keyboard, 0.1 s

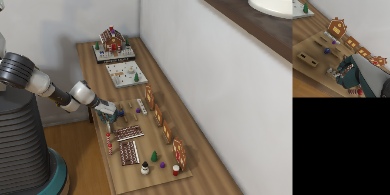R -150 890 988, 0 100 1, 96 0 29, 18, tips 15 31 124, 24 63 126, 7 63 125, -10 41 66, -21 39 60. Base. Camera 955, 2 60 80, 100 -3 0

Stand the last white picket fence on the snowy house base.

> a1 f4 x6 thumb 0 1 0 index 0 -2 0 middle 0 -2 0
